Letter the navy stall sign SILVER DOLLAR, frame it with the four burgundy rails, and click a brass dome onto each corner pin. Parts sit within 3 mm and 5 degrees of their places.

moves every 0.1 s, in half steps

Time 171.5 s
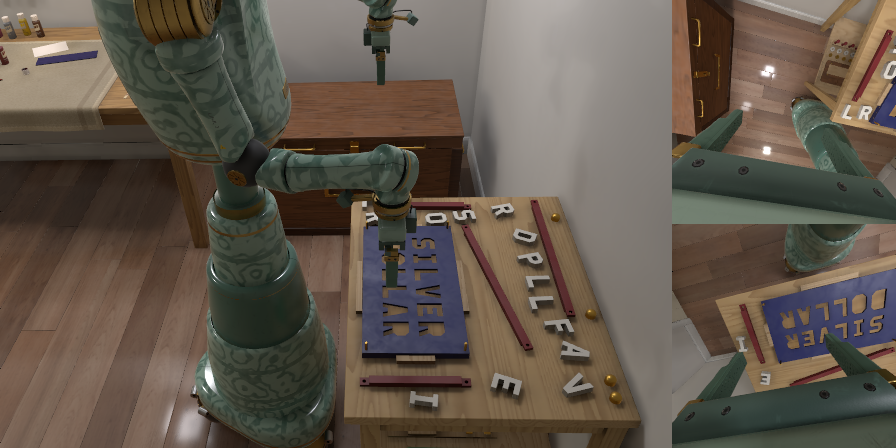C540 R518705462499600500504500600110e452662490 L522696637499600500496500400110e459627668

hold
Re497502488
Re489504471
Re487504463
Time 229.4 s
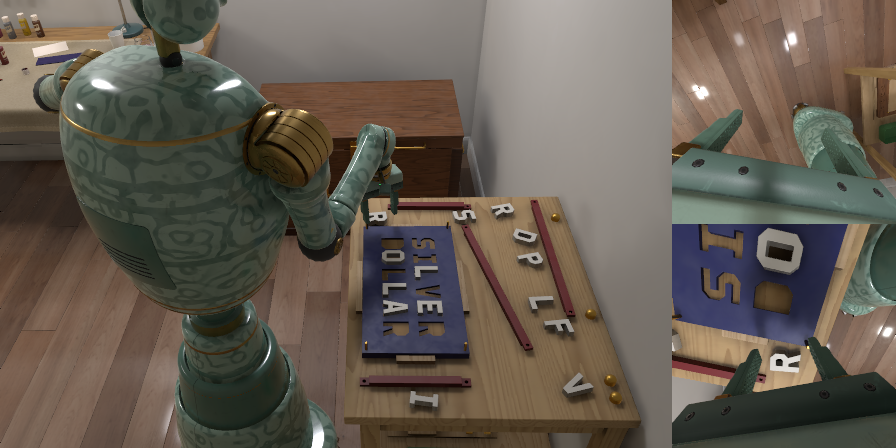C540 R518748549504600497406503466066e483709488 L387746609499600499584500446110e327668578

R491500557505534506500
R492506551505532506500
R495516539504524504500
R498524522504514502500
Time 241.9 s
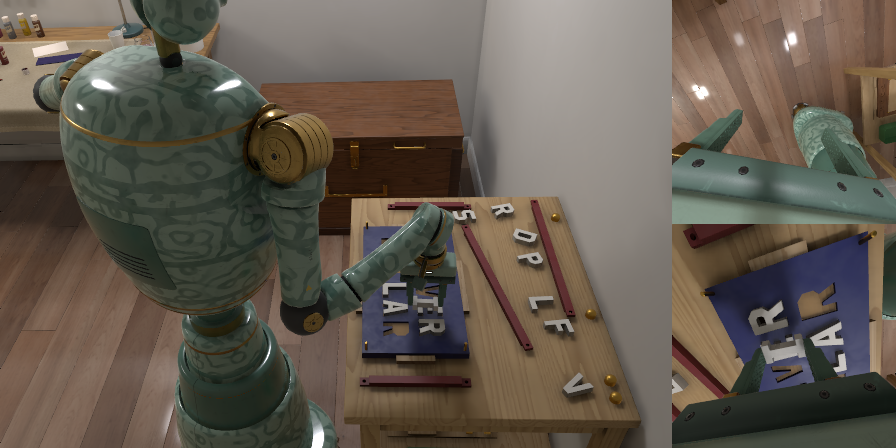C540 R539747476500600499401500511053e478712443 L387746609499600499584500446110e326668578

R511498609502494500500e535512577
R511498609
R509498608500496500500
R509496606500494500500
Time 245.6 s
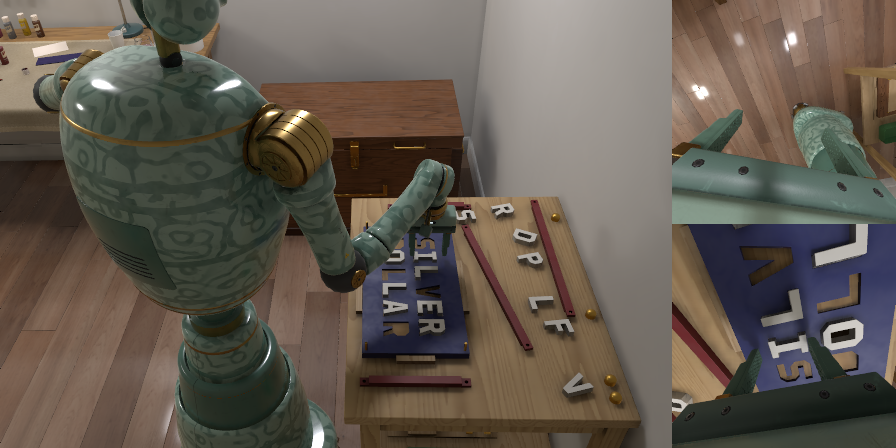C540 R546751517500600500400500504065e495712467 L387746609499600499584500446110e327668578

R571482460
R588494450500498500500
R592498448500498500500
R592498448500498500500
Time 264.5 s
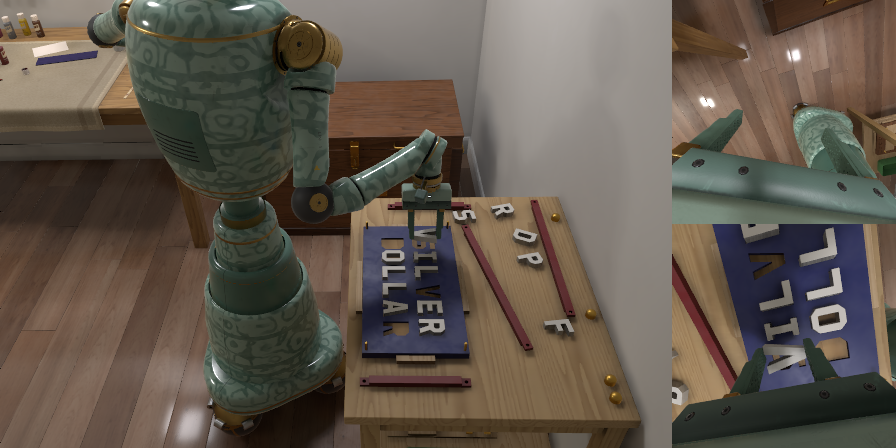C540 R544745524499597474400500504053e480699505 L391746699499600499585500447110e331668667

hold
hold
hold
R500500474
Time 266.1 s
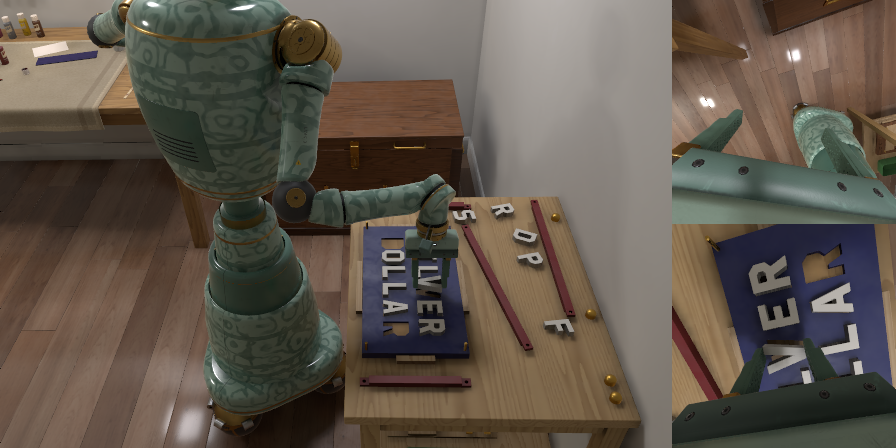C540 R542750489499596474400500504053e472690495 L391746698499600499585500447110e331668667

hold
hold
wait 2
R498504498
R497510494500498500500
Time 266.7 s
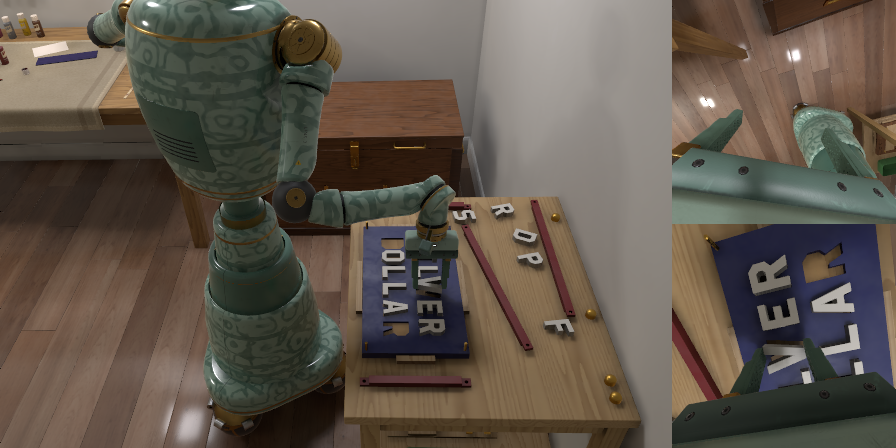C540 R542751489499597474400500505053e472690495 L391746698499600499585500447110e331668667

R498512496
R498510498
R500508500
R500508500
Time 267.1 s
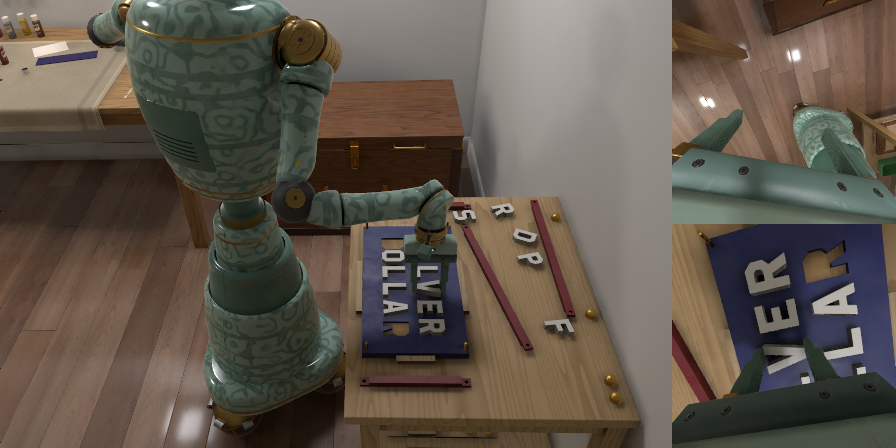C540 R542754488499597474400500504053e471691496 L391746698499600499585500447110e331668667

R500508500
R500508500
R500506500
hold
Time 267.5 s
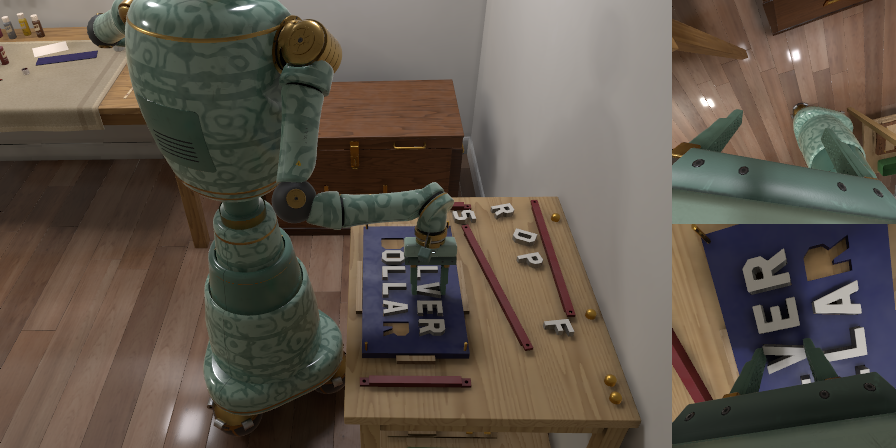C540 R542755488499596474400500504053e471691496 L391746698499600499585500447110e331668667

hold
R500500500500500500510
R500500500500500500509
hold
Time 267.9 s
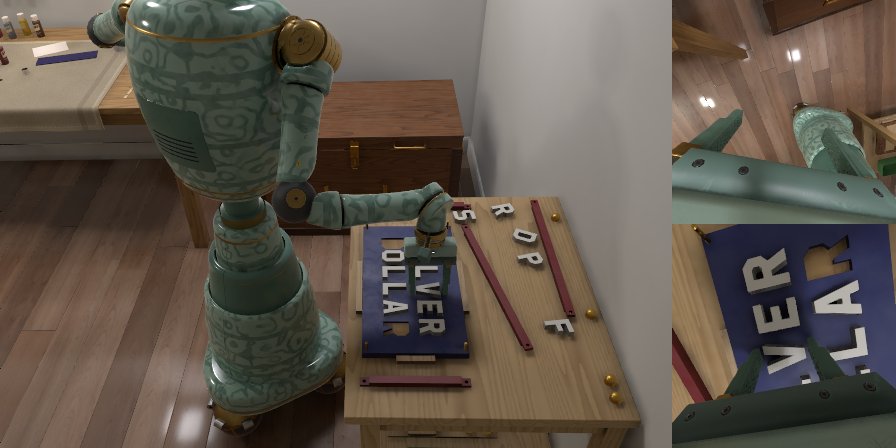C540 R542755488499596474400500504062e471691496 L391746698499600499585500447110e331668667

hold
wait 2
R502476504
R507454513502500500504e503494494
R520458546506498499500e520504502
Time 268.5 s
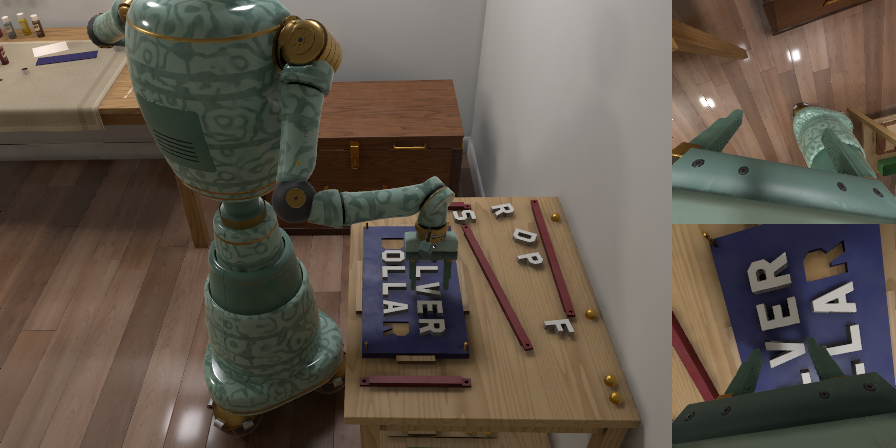C540 R543750490499597474400500504066e472690496 L391746698499600499585500447110e331668667

R535476579510496501500e541516511
R542490597510494501500e556524517
R547498604510494501500e562526523
R547500606512496501500e565524529
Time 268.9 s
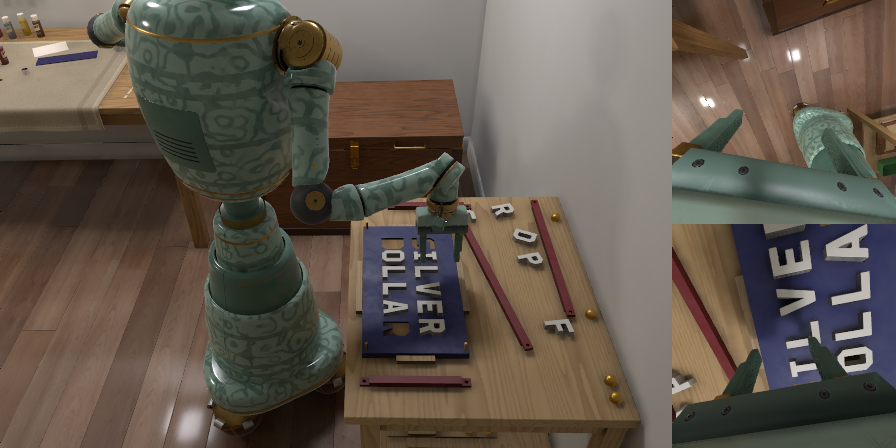C540 R551747509500598481400500500066e482695499 L391746698499600499585500447110e331668667

R545500603512496501500e563522533
R545500603512494501500e564522539
R545500604512494501500e564520543
R545498604512496499500e564516545
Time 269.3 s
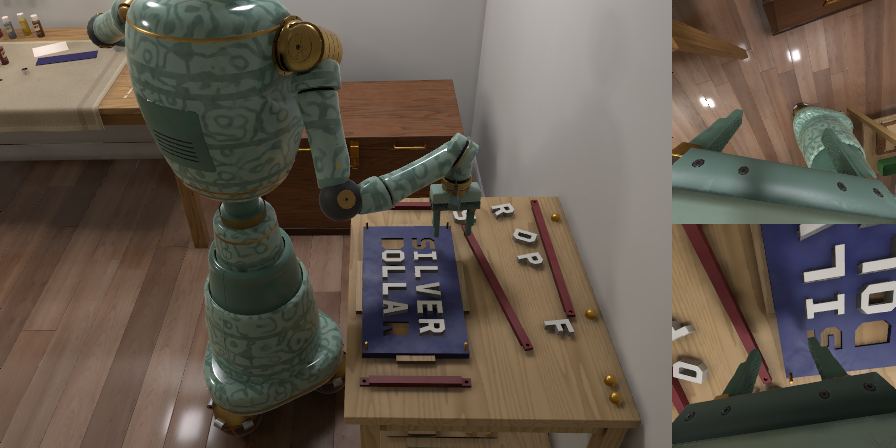C540 R560748528500599488400499497066e497699507 L391746698499600499585500447110e331668667

R545500603512496499500e560514549
R543502599512494499500e557514553
R540506589512494501500e547512552
R528516564
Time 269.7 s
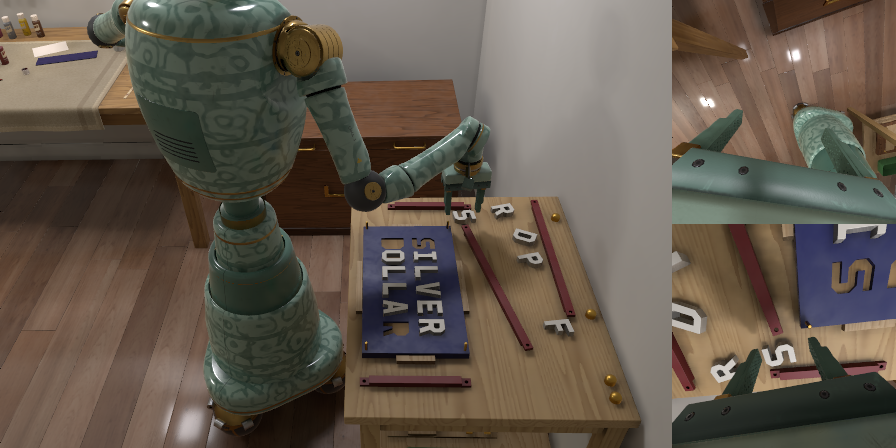C540 R571749552500600498400499492066e509702518 L391746698499600499585500447110e331668667

R515524535504498500500
R505522516
R500514504
R500506500
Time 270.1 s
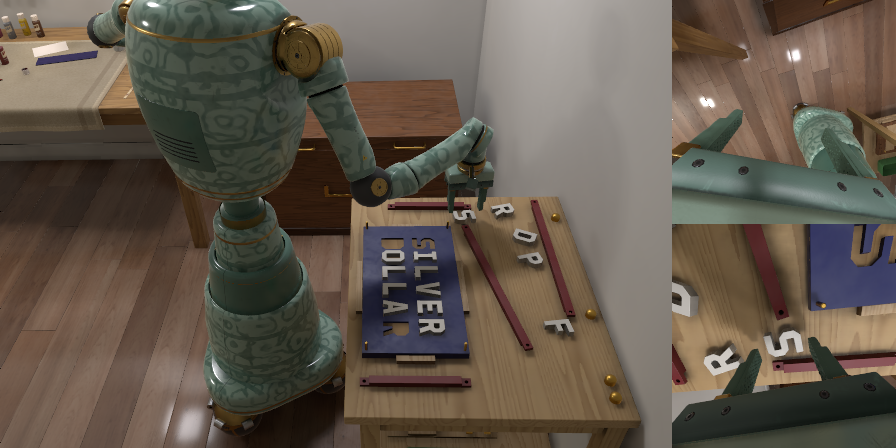C540 R573753557500600499400500492066e511703522 L391746698499600499585500447110e331668667

hold
R500500498
hold
R500500500
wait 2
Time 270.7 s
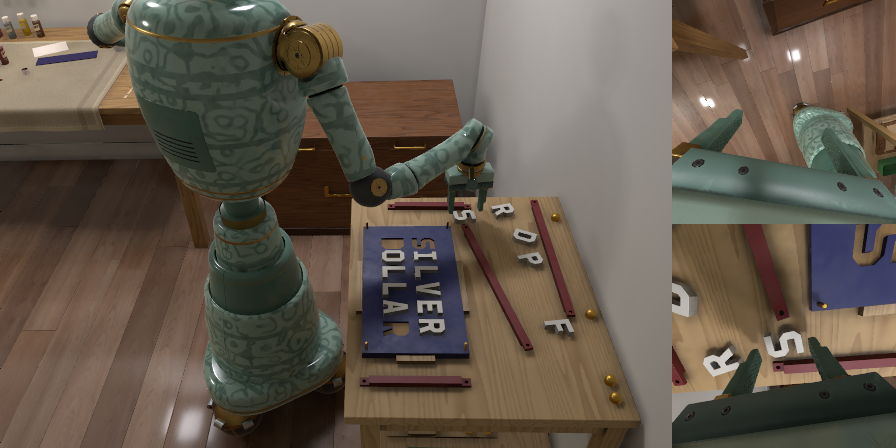C540 R574753557500600499400500492066e511703522 L391746698499600499585500447110e331668667

hold
R500512500502502500500
R500524502
R500526502
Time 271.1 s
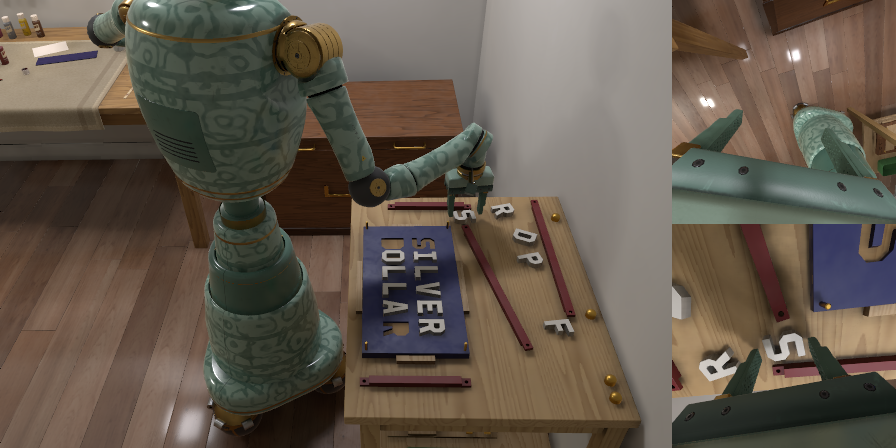C540 R574756557500600500400500493066e511704522 L391746698499600499585500447110e331668667

R500522502
R498514500
R498504500500500498500
hold
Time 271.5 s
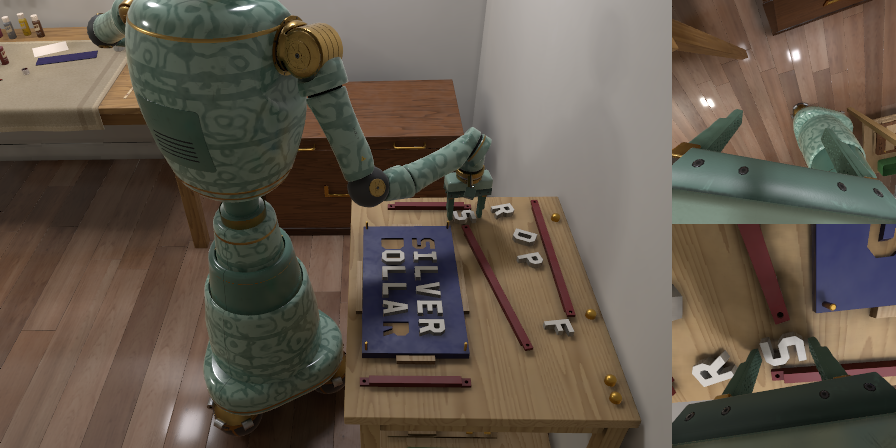C540 R573759558500600500400500492066e510704523 L391746698499600499585500447110e331668667

R500500500500500500460
R500500500500500500460
R500498500500500500460
R500498498500500500490
R500498498500500500490
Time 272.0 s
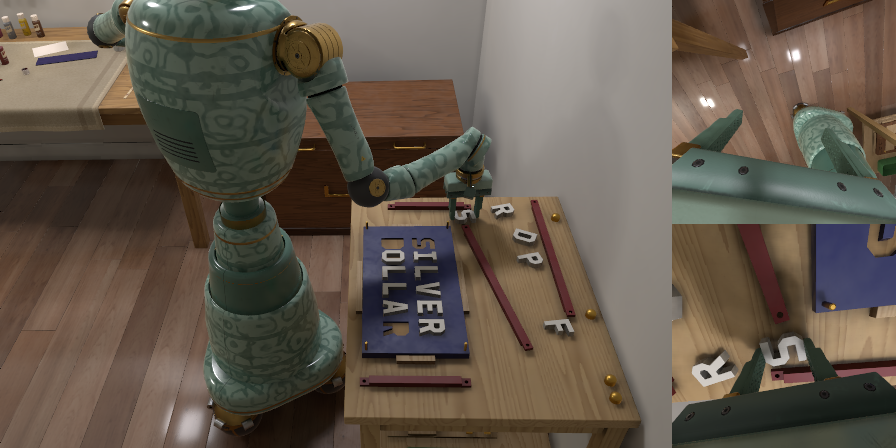C540 R573759558500600500400500492053e510704523 L391746698499600499585500447110e331668667

R500500500500500500490
hold
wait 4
R500476500
R498454496e501496494
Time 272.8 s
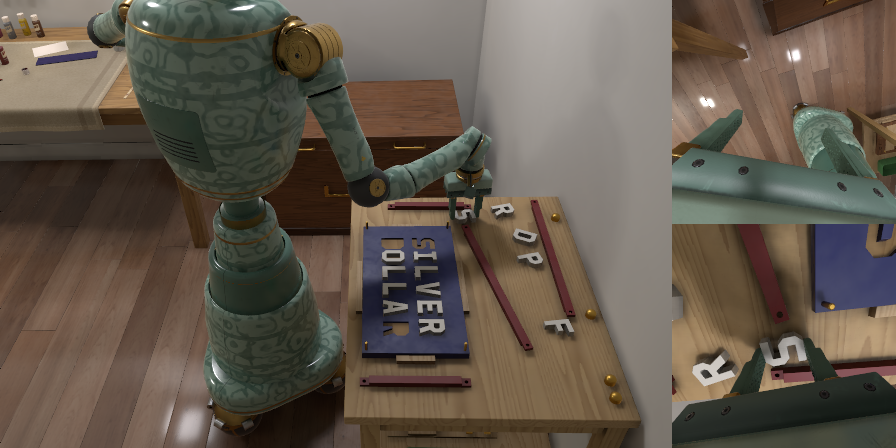C540 R573757558500600500400500492053e510704522 L391746698499600499585500447110e331668667

R483442483500502500500e490494481
R463444467500504502500e475492464
R445460449500506502500e454492452
R434480437500508502500e435492447
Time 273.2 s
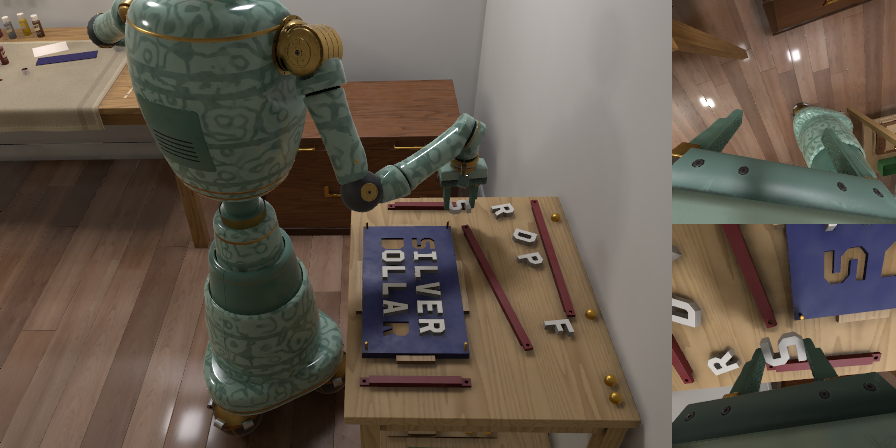C540 R566746551501600500400501495053e504702515 L391746698499600499585500447110e331668667

R428494432500510502500e421492451
R426498432498510502500e414490457
R430502436498508500500e417488467
R439506441498506500500e422488475
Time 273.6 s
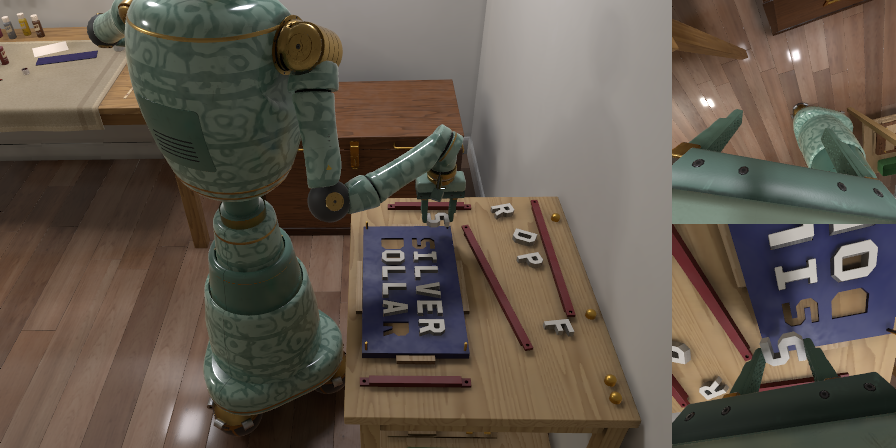C540 R553745539501600500400501501053e486700507 L391746698499600499585500447110e331668667

R454516456500506502500e439494489
R472522472
R487522487
R496518496
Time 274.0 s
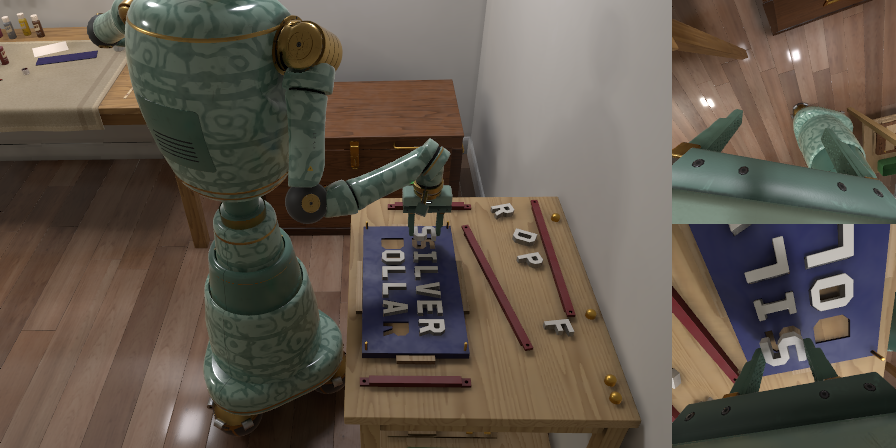C540 R544749531500600500400500504053e477700506 L391746698499600499585500447110e331668667

R500512500
R500506500
R500504500
hold
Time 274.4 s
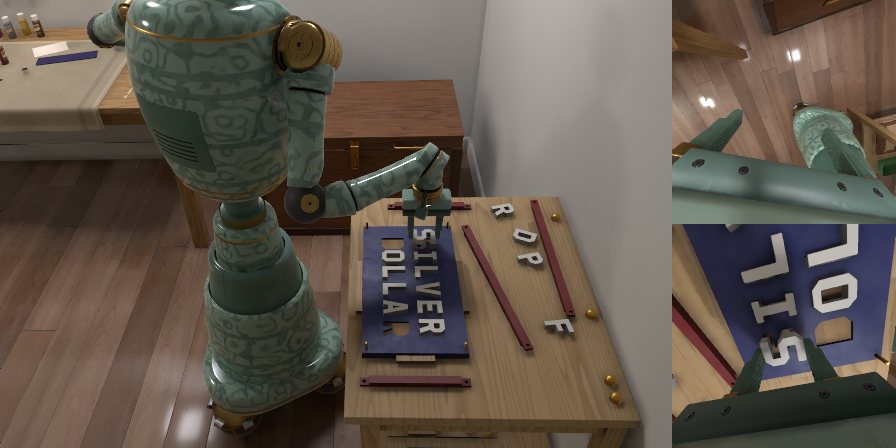C540 R544751531500600500400500504053e476700507 L391746698499600499585500447110e331668667

hold
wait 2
R500504502
R500510502
R500514502
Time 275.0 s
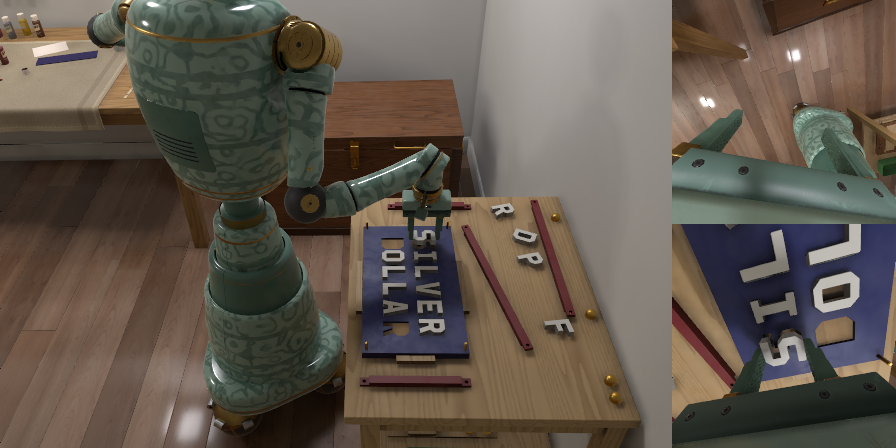C540 R544752531500600500400500504053e476701507 L391746698499600499585500447110e331668667

R498514502
R498512500
R500510500
R500510500
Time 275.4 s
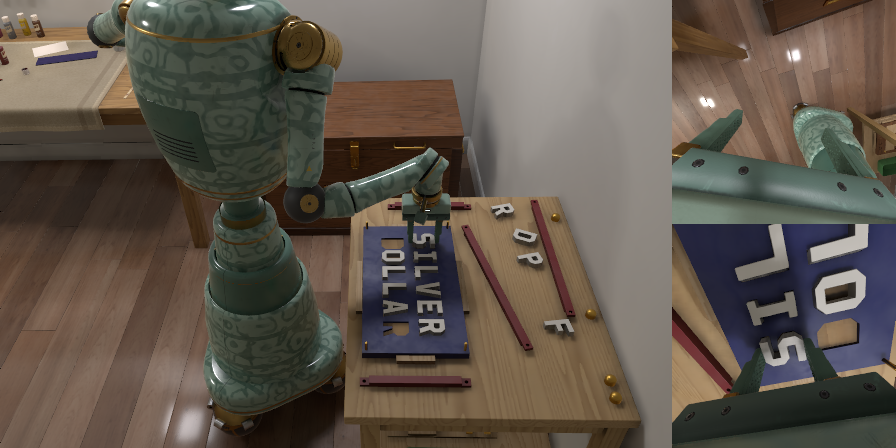C540 R544755531500600500400500504053e476701508 L391746698499600499585500447110e331668667

R500510500
hold
hold
hold
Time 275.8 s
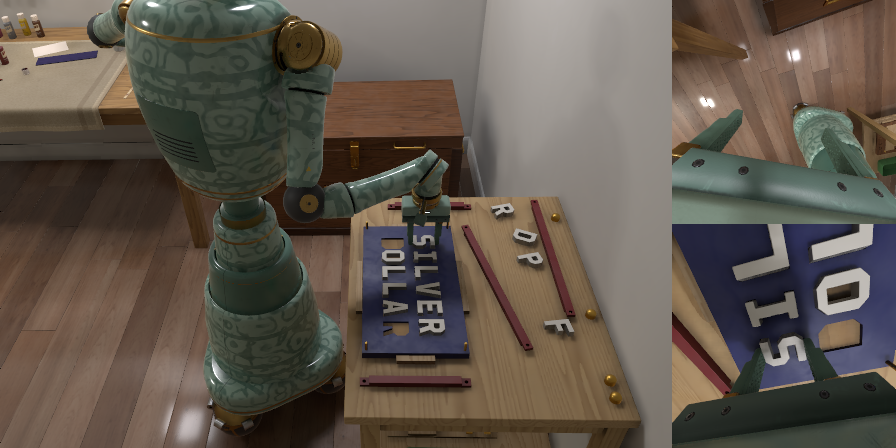C540 R544756531500600500400500504053e475701508 L391746698499600499585500447110e331668667

R500500500500500500510
R500500500500500500509
hold
hold
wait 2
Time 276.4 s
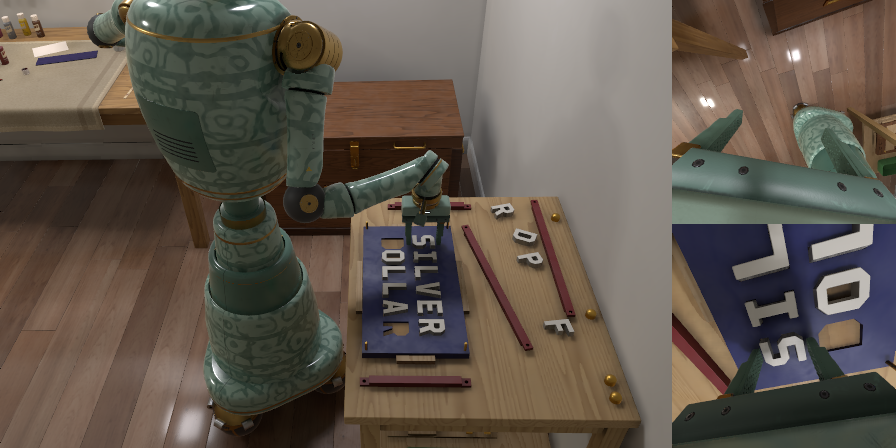C540 R544756531500600500400500504062e475701508 L391746698499600499585500447110e331668667

R504474502e508500497
R515452507500498500504e523496492
R544456526500494500500e560500497
R576476548500490500500e593506512
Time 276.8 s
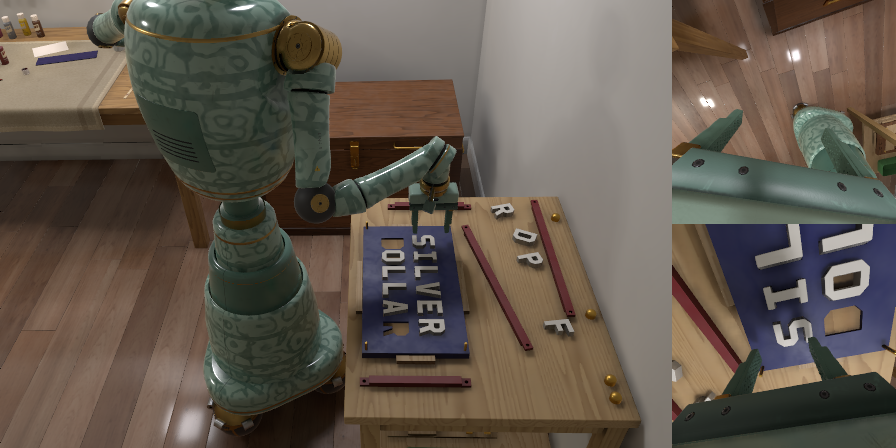C540 R551749535500600500400500501066e482701508 L391746698499600499585500447110e331668667

R593490556500488500500e607508529
R598496560500486500500e608504541
R598498560500486500500e605500549
R598498560500486498500e599494554
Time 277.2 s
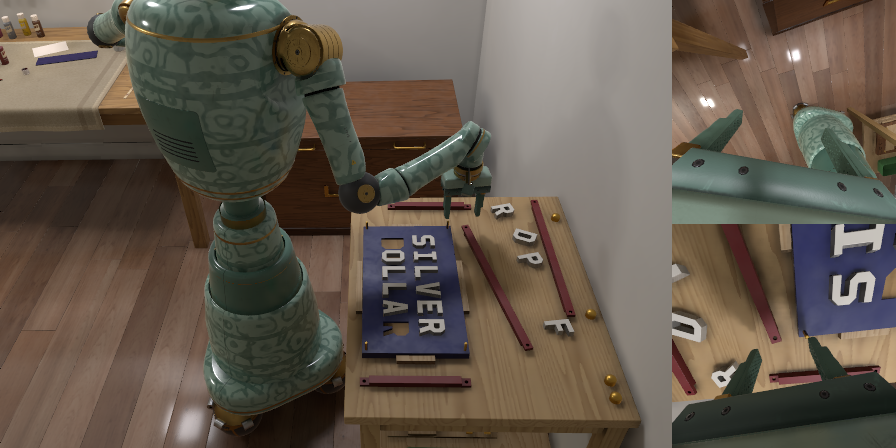C540 R572748548499600500400499492066e505702515 L391746698499600499585500447110e331668667

R598498560500486498500e593488558
R598498562500486498500e590482564
R593502558500488498500e582476567
R583506553502488498500e572474564
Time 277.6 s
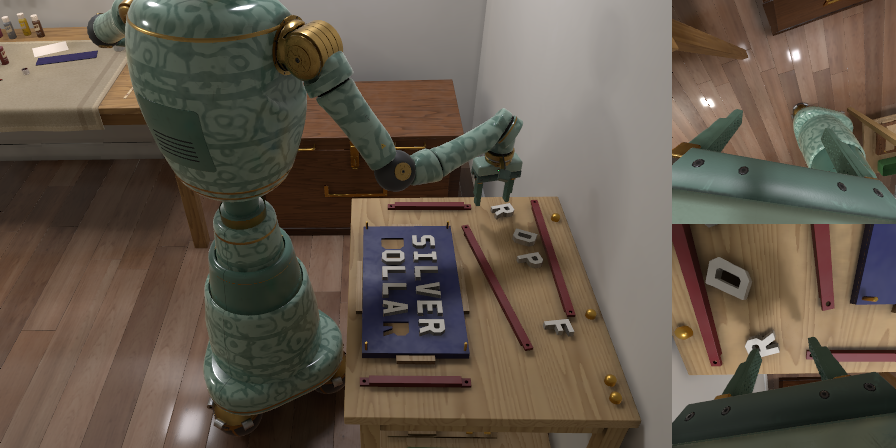C540 R590748559499600499401499483066e525698529 L391746698499600499585500447110e331668667

R562516539502492498500
R536526523500494498500
R515524511
R502516504
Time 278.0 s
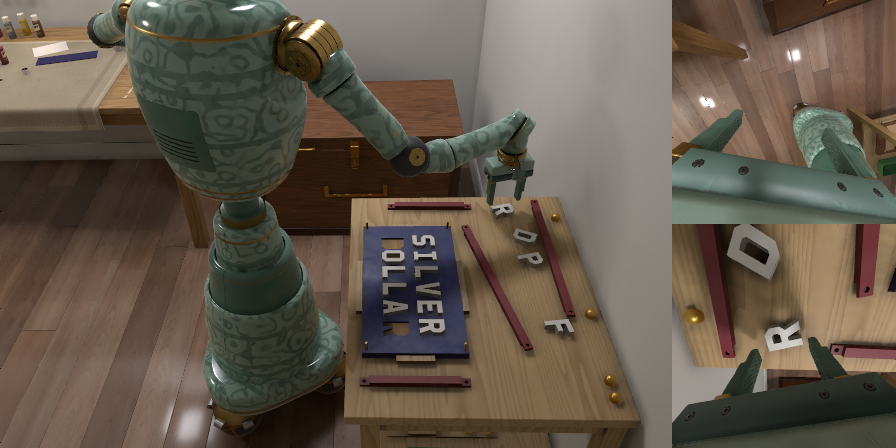C540 R599753564500600499402499478066e533695537 L391746698499600499585500447110e331668667

R498508500
hold
R500502500
hold
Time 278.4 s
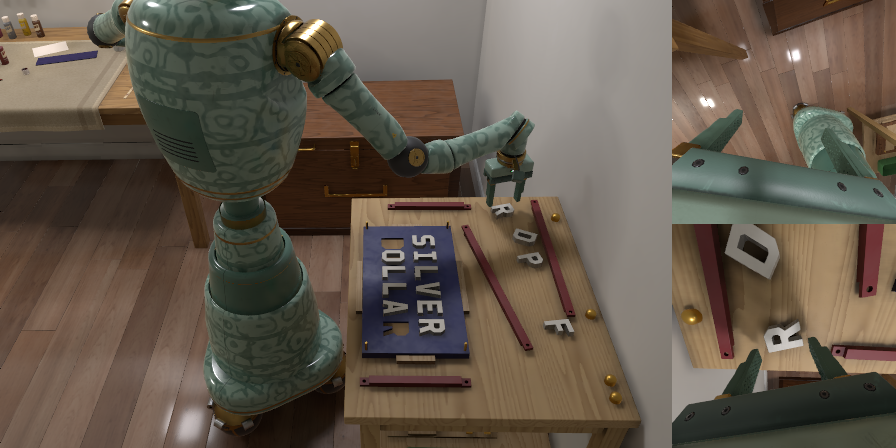C540 R599754564500600499402500478066e533695537 L391746698499600499585500447110e331668667

hold
hold
R498510500
R498522500502500500500
R498526500
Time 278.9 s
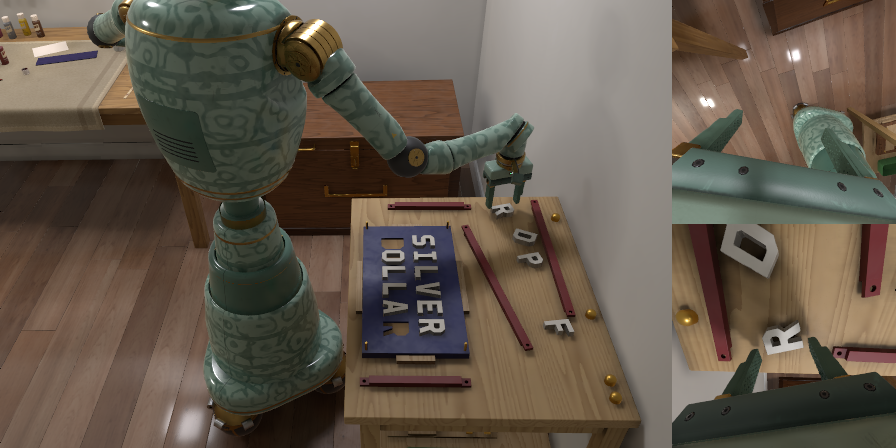C540 R599755564500600500402500478066e532695537 L391746698499600499585500447110e331668667

R500524500
hold
R500504500
hold
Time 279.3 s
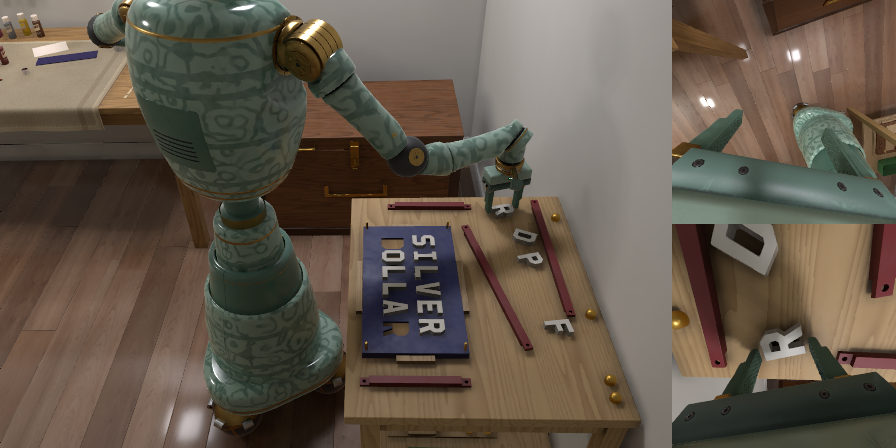C540 R599759565500600500402500478066e532695538 L391746698499600499585500447110e331668667

R500500500500500500460
R500498500500500500460
R500498500500502500460
R500498498500502500490
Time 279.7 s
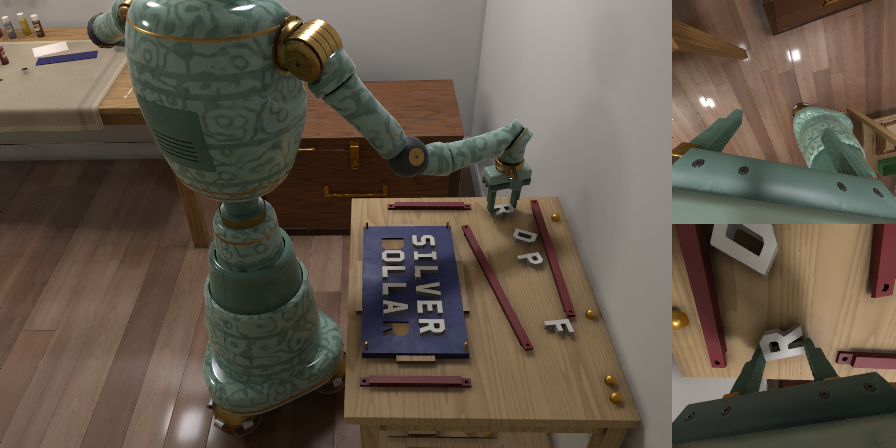C540 R599759565500600500402500479053e532695538 L391746698499600499585500447110e331668667

R500498498500500500490
R500498500500500500490
R500500500
hold
hold
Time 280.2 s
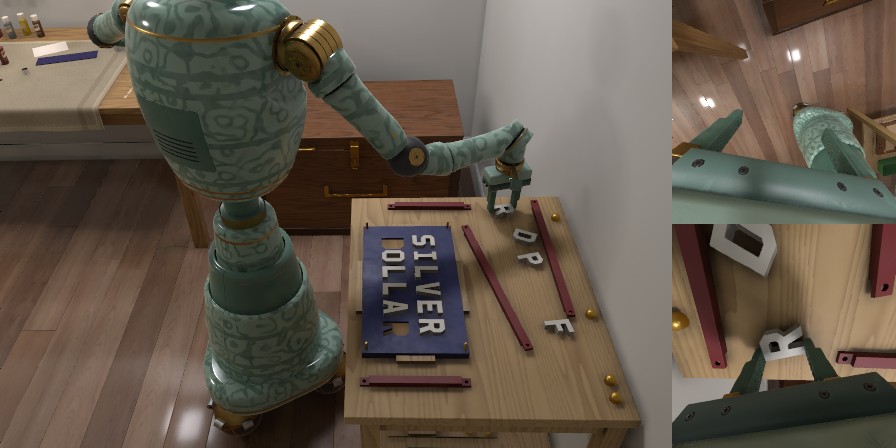C540 R599759564500600500402500479053e532695538 L391746698499600499585500447110e331668667

hold
hold
R498472498
R493448491
R473444464500502500500
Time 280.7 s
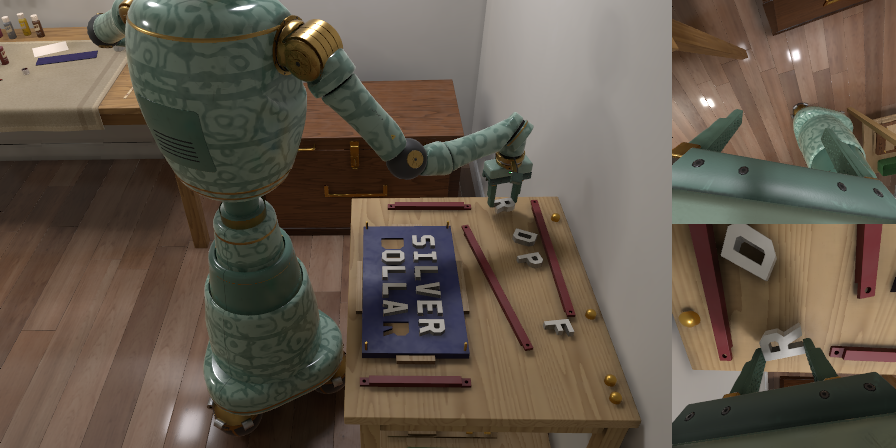C540 R599754564500600500402500479053e532695536 L391746699499600499585500447110e331668667

R450456438500504500500
R437474419500506502500e440516429
R432488412500506502500e432514432
R430498408498506502500e426510432
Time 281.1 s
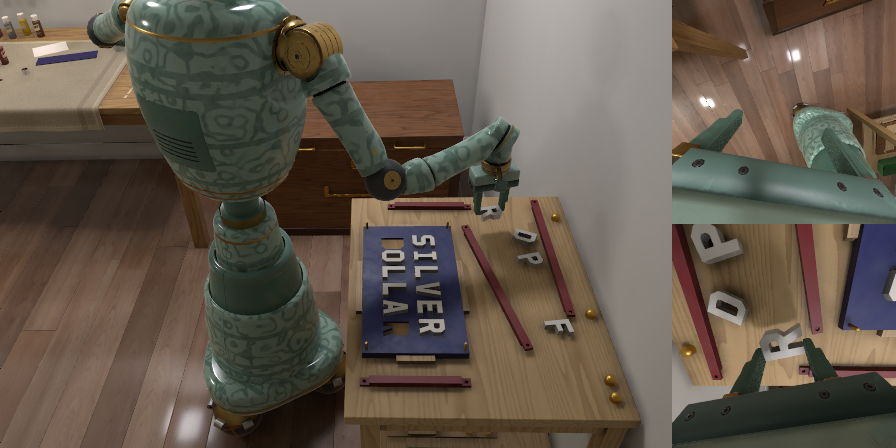C540 R584747546501600501401501483053e519698521 L391746698499600499585500447110e331668667

R430500408498508502500e424506436
R430500408500508502500e423502442
R430500408500506502500e419496447
R430500408498506502500e418492453
